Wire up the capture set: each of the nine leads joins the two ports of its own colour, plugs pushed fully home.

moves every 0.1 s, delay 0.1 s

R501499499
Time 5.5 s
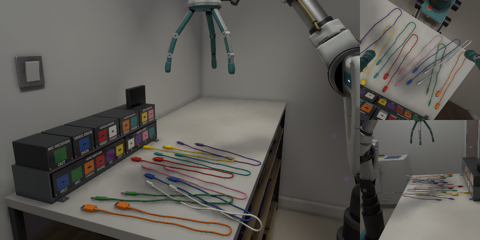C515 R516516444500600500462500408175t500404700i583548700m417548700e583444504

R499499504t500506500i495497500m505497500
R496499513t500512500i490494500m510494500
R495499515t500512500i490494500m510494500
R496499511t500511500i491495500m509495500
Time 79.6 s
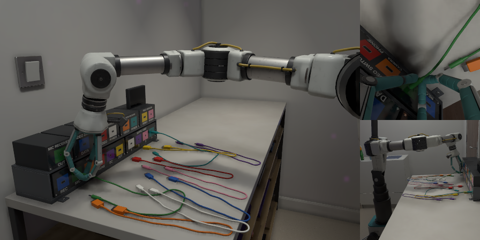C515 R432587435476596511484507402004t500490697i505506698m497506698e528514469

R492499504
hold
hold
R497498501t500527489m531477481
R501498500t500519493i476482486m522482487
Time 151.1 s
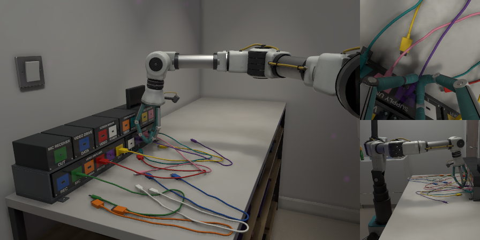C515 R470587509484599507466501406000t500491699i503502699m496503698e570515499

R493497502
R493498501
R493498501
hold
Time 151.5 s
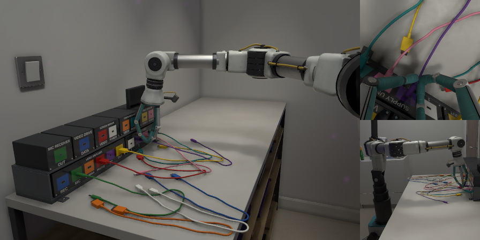C515 R469587509485599507466501406000t500491699i503502699m496504698e569515499

hold
R493497501501500502500t500525489i468481481m528482484
R492497502501500503500t500527488i465480479m530481482
R491496502501500504500t500528488i465479479m531481482
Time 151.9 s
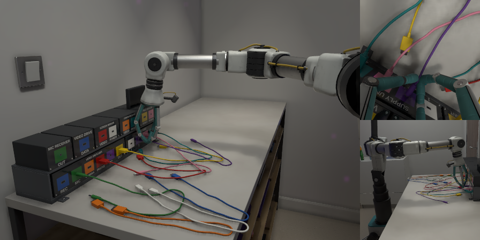C515 R468587510484598507466501406000t500491699i503502699m496503698e569515499

R493497502501500503500
R492497501502499504500
R491497501t500528487i465479478
hold
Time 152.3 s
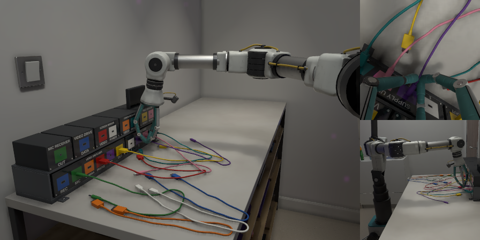C515 R468587510482598508466501406000t500491699i503502699m497504698e570516499

R491497502501500503500
hold
hold
hold
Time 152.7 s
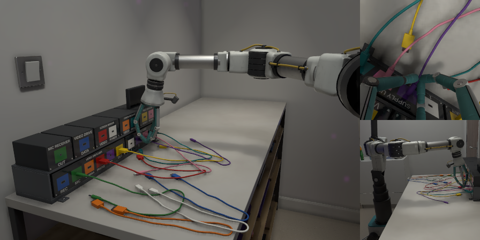C515 R468587510481598508466501406000t500491699i503502699m497504697e570516500

R496497499t500525489i468482481m526482484
R500497498t500512495i484491491m512491493
R501497497t500498499i504502498m495501500
R501497498t500493501i511507500m489505502
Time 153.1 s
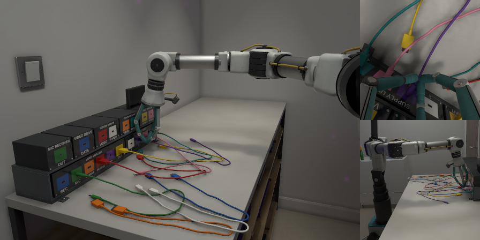C515 R468587510480598509466501406000t500490699i503502699m496504697e571516500

R501496498t500493501i512507501m488505502
R504495497t500494501i510506501m491504502
R506491496t500499501i503502501m497501501
R508488496t500503500i498499500m502499500
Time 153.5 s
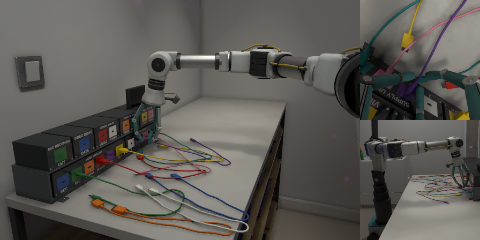C515 R469586509479597509466501406023t500482700i516509699m485509699e573515501

R513486496500498500500t500505500m504498500
R520486497501495501500t500506500i496498500m504497500
R526489501502490502500t500505500i496498500m504498500
R529491506503485504500t500505500i496498500m504498500
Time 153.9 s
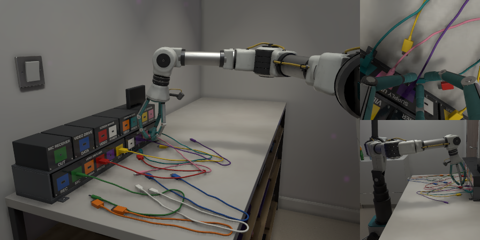C515 R474582509478597509470502404012t500489700i512507699m489506699e580514502

R528495511503482505500t500506500i496498500m504498500
R525497515504480505500t500505500i496498500m504498500
R522498519504480505500t500505500i496498500m504497500
R518499523504481504500i496497500m504497500
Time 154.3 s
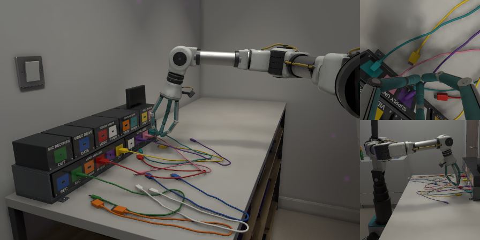C515 R482581514470595507492505400001t500495700i507505699m493504700e593516505

R512502523503485504500i496497500m504497500
R506505520502490502500i496497500
R501504512t500507498i494497498m507496497
Rt500507497i494496497
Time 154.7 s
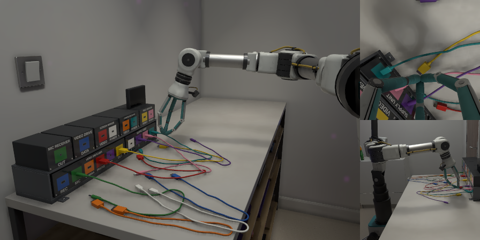C515 R485582521467594505506508400000t500495700i506504700m494503701e598518505

hold
Rm507495497
Rt500506498
hold
R501502499
R501509498
R501516497500501501500t500506498m506496497
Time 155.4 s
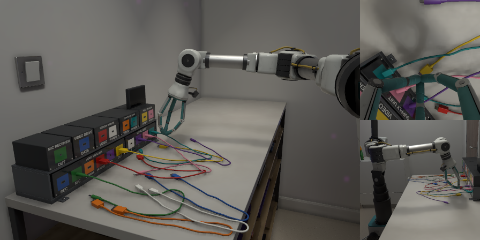C515 R485583522467594505506508401000t500496700i505504700m495503700e598518505

R501521496
R500520493t500505498e501504500
R499514490i495497498
R499507489500500500500t500503498i496498498m504497498
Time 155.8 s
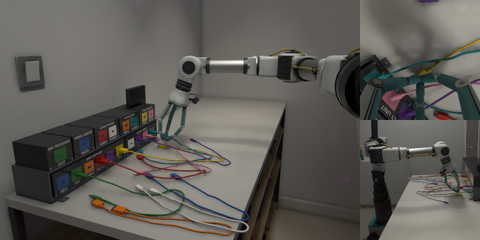C515 R485590520466594505505508400000t500496700i505504700m495504700e598520505

Rt500494499i504502499m496502499
Rt500484500i512506500m488507500
Rt500482500i514508500m486508500
Rm486508501
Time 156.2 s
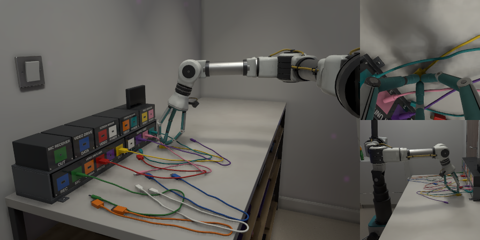C515 R485592518466594505505508400016t500485699i512507699m488507699e598520505

Ri505503500m490506500
Rm493504500
R500498498
hold
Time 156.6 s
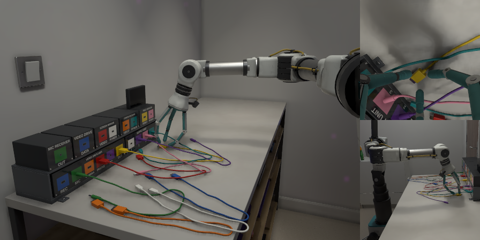C515 R485592518466594505505508400036t500476699i520512699m477513699e598520505

Rm499502500
hold
Rm501501500
R500501499m501500501
R500505499m501500501
R501509499m501500501
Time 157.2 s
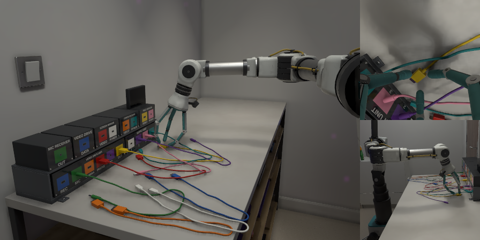C515 R484592518466594505505508400035t500476699i520512699m478513699e598520505

R501510498
R501509498t500504500i496497500m504498500
R500507498i497498501m504497500
R500507499t500504500i498499501m504497500
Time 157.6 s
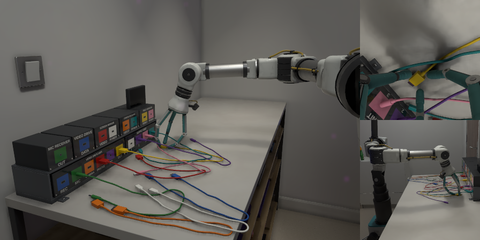C515 R485595518466594505505508400028t500478699i515509698m481511699e598521505

R500507500t500504500i499499501m504498500
Rt500504500i500499502m504498500
Rt500499500i505502502m500501500
R500505499t500506498i499498500m508496497
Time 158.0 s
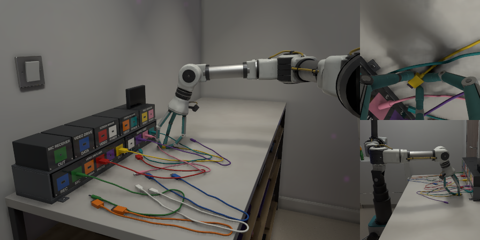C515 R485596518466594505505508400019t500481700i509507697m485508700e598521505

Rt500513496i492494498m515492495
Rt500517494i487491495m520489492
Ri488491496
Rt500516495
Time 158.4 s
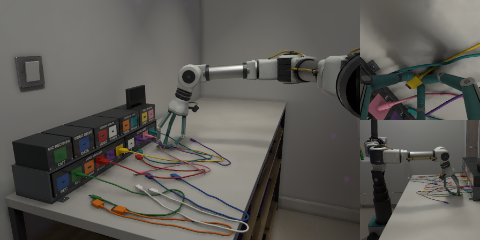C515 R484596518466594505505508400013t500482699i505506696m492508698e598521505

hold
R501501498
R501496498
R501490499
R501483501
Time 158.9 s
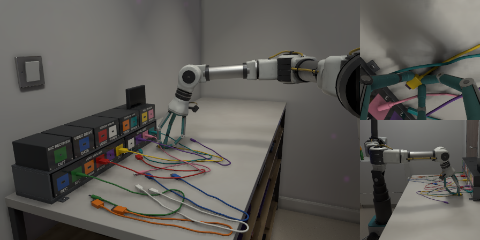C515 R485596518466594506506508400012t500482699i505506696m492509698e598521505

R502476503500501500500t500511497i495494498m507491497
R503469504500504500500
R503462504500507500500
R498455500500511500500
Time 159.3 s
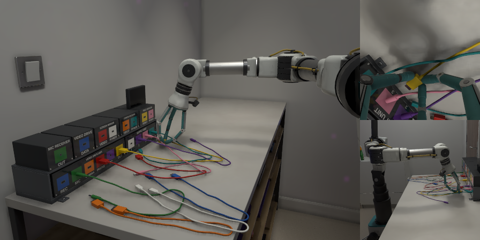C515 R485590519466594506504508400013t500482699i506506697m492509698e598520505

R492452496500513499500
R486455494500513499500e478484498
R483461496500510499500e477484497
R483473499500506500500
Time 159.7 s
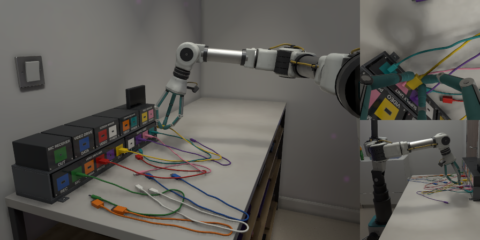C515 R483575520468594510491507401013t500482699i506506697m492509698e595515505

R485484501500503500500
R490494502
hold
hold
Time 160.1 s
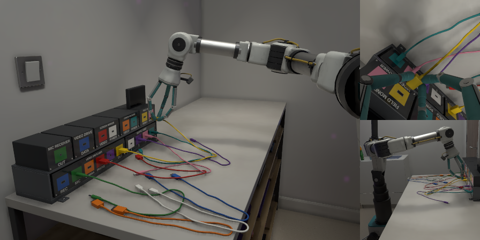C515 R477568520469594511485507401013t500482699i506506697m492509698e588512504

R501498498
hold
hold
R495498500500500499500
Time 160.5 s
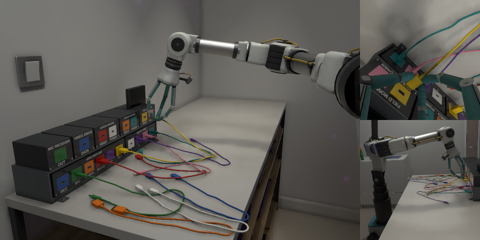C515 R477568520469594512485507401013t500482699i506506697m492509698e588512504

R491497502499500498500
R488497503
R490498503499500498500
R493498502
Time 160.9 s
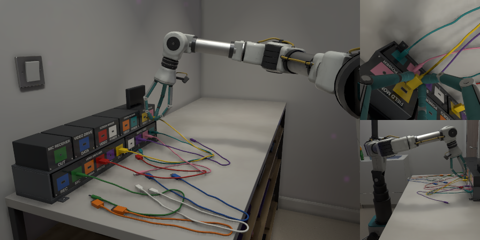C515 R474568521471595510485506401013t500482699i506506697m492509698e583511503

R495498501500500500500
R495499500
R496498500
R497497500
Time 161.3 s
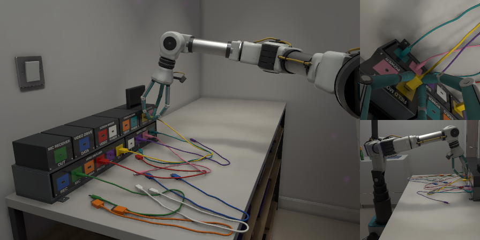C515 R472568522471595510485506401013t500482699i506506697m493509698e581511502

R497496500
R497496500t500513497i492493497m508490496
R497496500t500514496i490492495m510489495
Rt500516495i487491494m511488494
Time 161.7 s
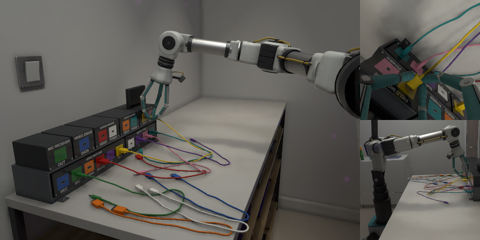C515 R472568523471595510485506401013t500482699i507506697m494509698e580511502

hold
hold
R496497500500501500500t500518494i484489493m514485492
R494497500500502499500t500521492i480486490m518483490
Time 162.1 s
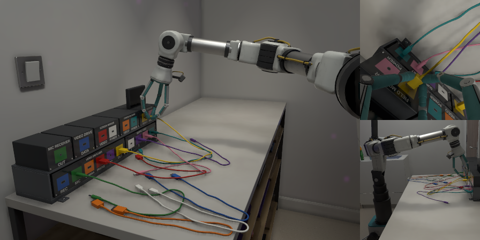C515 R472567523471595510485506401013t500483699i507506697m494510698e580511502

R493497500500503499500m518482490
R492497500500503499500i479486490
R491497501500503499500t500521493i480486490
R490497501500503499500
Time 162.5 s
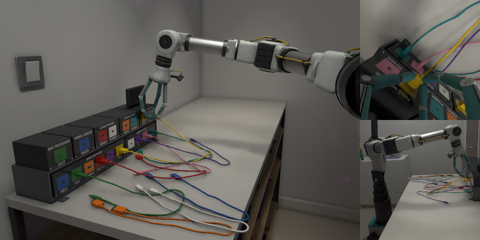C515 R471567523474596510482506402012t500483698i507507697m495510697e577510501

R489497501500504499500
R490497501
R492496500500502500500i478487490m514481491
Ri478486490m516482490
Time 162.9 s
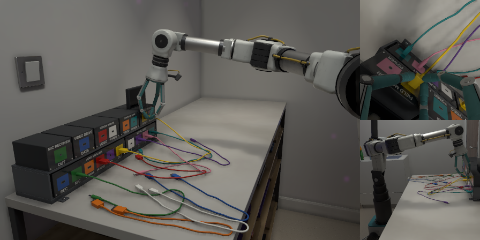C515 R470567523477597511478505403013t500483698i509506697m498510697e574509500

R493497500
hold
hold
R497497498t500511497i488493496m507491496
R500497497t500501500i499500500m499500500
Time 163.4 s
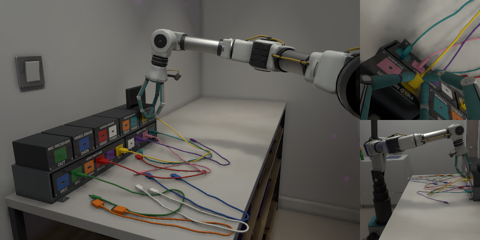C515 R469567523477597510478505403013t500483699i510506697m499510697e573509500

R502496496t500499500i501501500
R504495495t500499500i501501500m498501500
R505492495t500499499i501501500m498501500
R508488494t500499499i502501500m497501500
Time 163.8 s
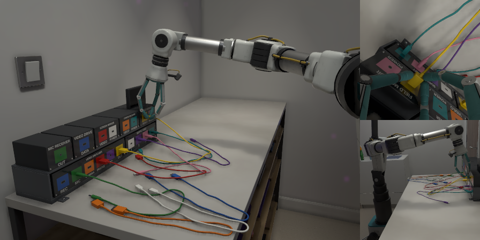C515 R470567523476597511478505403017t500479699i511507698m498511697e574509500

R512487488i502501500m498501500
R516488480t500501500m498500500
R517491467500495501500t500502501i502501501m492499502
R516494455500490501500t500503501i502501501m491498502
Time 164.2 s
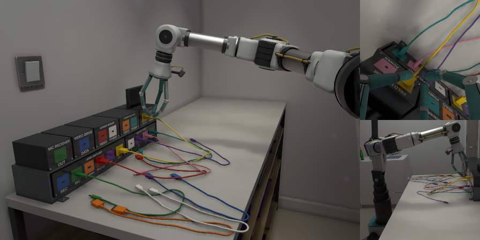C515 R474563517475596511479506402020t500480699i513508698m494512697e580508502

R513497449500484502500i503501502m491498502
R511498448500481503500i502501501e518503504
R509499451499479503500t500499500
R507499453499478503500t500499500m499500500
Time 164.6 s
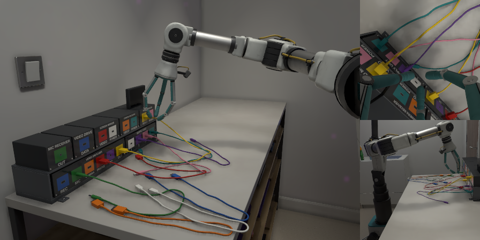C515 R478562500471595506499506400023t500482699i516509699m485510699e587509503

R506500456500477503500m499500500
R505500457500477503500
R504500458500477503500
R503501458500478503500
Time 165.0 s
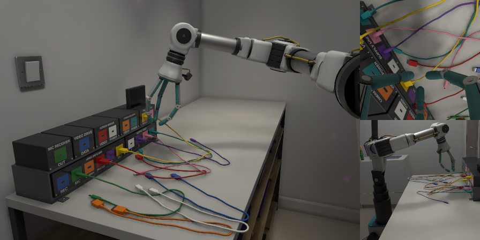C515 R479563485467594498525506403025t500481699i516509699m484510699e589511504

R501504458500478503500
R499507458500478503500
R497515460499477503500
R494525464500478503500e495510500
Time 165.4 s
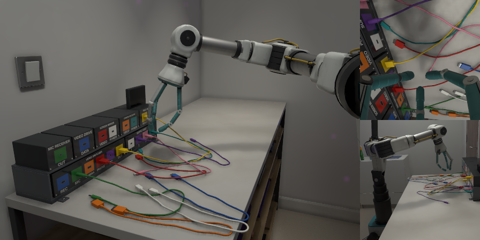C515 R479565471465593489549508413025t500481699i516509699m484510699e588513504

R495537473500480503500
R495543482500483503500
R498541491
R499533496
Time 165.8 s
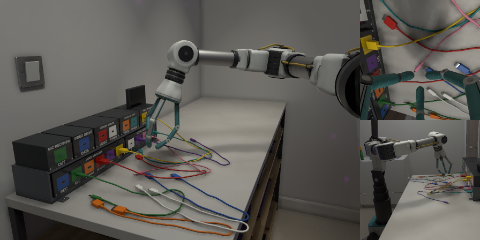C515 R477577463466592482565509425025t500481699i516509699m484510699e586516504

R500519498
R501508498500499500500
hold
hold
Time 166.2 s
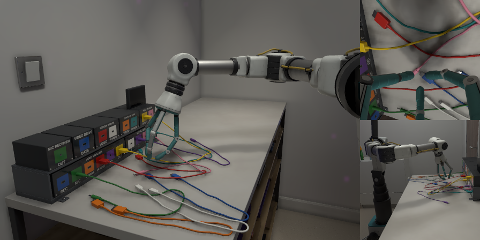C515 R477584463466592481567510426025t500481699i516509699m484510699e587519504

hold
R498502498504500494500
R496506498507499488500
R494510497510498482500
R495513497511497481500
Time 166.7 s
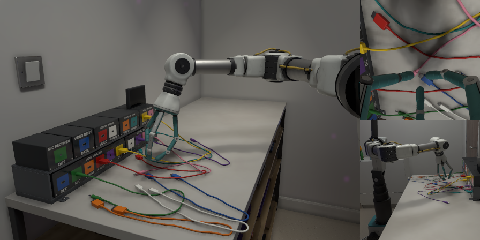C515 R477586463474595485568507427025t500481699i516509699m484510699e578518502

R497516497509498486500
R499519498
R501520499503500497500
R501516499501500499500
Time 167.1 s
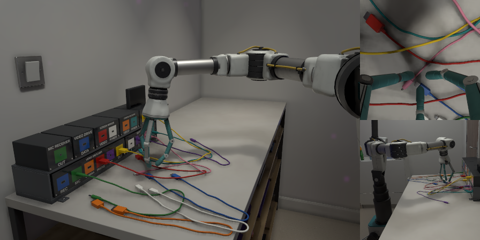C515 R477592463489599493571503429025t500481699i516509699m484510699e568518499

R498509497
R495503495e494500498
R492500493e492498497
R491501493
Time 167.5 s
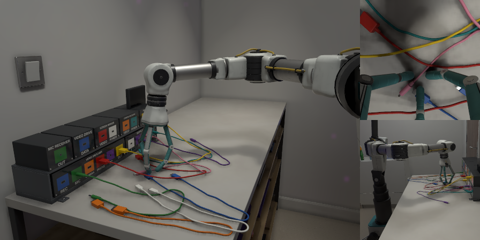C515 R476595463489599494571503429024t500481699i516509699m485509699e567519498

R493504494m498500501
R497508496i501500501
R499509498i501501501
Rt500502500i500500502m502499500
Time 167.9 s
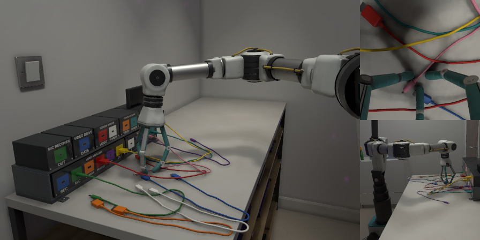C515 R474596461490599494571503429023t500481699i514508698m484509700e564518497

Rt500505500i500500502m505498500
Ri500500503
Ri500500502m505498500
Rt500504500i500500502m505497500
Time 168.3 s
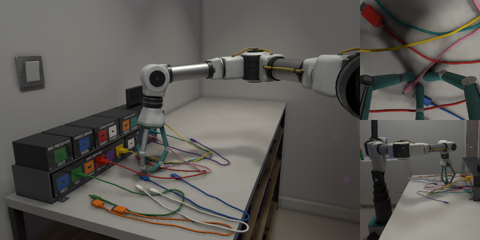C515 R473596461489599494571504429016t500484699i510506697m488507700e564518497

Rt500504500i499499502
Rt500504500m505497500
Rt500504500i499500502m505497500
Rt500504500i498499502m505497500
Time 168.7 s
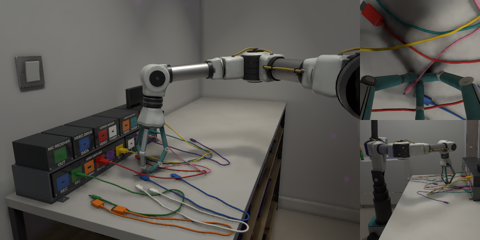C515 R473596461489599494571504429009t500487699i508504698m491505700e564518497

Rt500499500m505497500
Rt500499500i498499501m505497500
Ri497498501m505497500
hold
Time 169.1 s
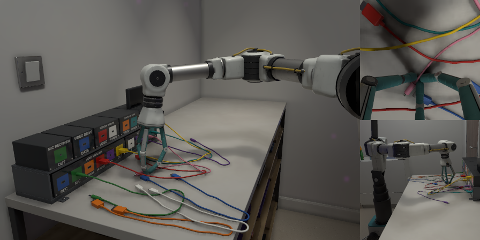C515 R473596461489599494571504429005t500487699i506503699m494503700e564518497

Ri497499501m505498500
Ri496499501m506498500
hold
Ri496499500m506497499
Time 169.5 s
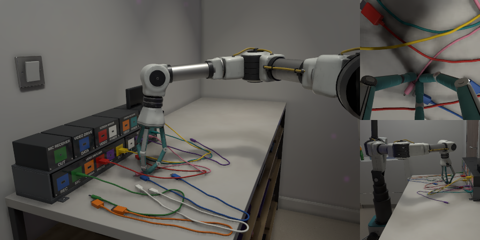C515 R473596461489599494571503429004t500486700i504501699m495502700e564518497

Ri495498500m507497499
hold
hold
Rt500505499i494498498m508497497
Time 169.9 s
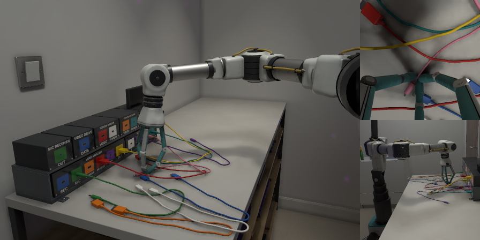C515 R473596460489599493571503429003t500486700i504501700m495502701e564518497

Rt500513495i485493493m517491492
Rt500520493i477488488m526487487
Rt500520492i475487487m527486486
Rm526486487
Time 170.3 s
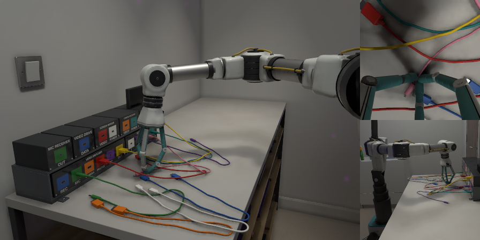C515 R473596461489599493571503429000t500488699i503501699m496501699e564519497

hold
R501508500
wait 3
R501499501
R501490501
